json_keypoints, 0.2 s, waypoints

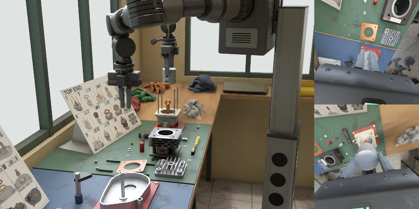R 419 -12 1106, 0 0 -100, 14 -99 0, 62. L 386 456 1068, 0 0 -100, -98 -21 0, 12. Base. Camera -261 1545 1435, 41 -87 -28, -90 -43 -1
{"right": {"points": [419.8, -12.0, 1225.7, 413.6, 29.2, 1105.9, 424.8, -52.4, 1105.5]}, "left": {"points": [385.7, 455.6, 1188.1, 370.1, 452.4, 1068.1, 401.6, 459.2, 1068.2]}, "base": [0.0, 0.0, 0.000]}

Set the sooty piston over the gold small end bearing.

{"right": {"points": [425.9, -11.3, 1196.6, 417.2, 26.9, 1076.8, 433.6, -48.9, 1076.5]}, "left": {"points": [385.5, 455.2, 1188.0, 369.9, 452.1, 1068.0, 401.5, 458.9, 1068.0]}}
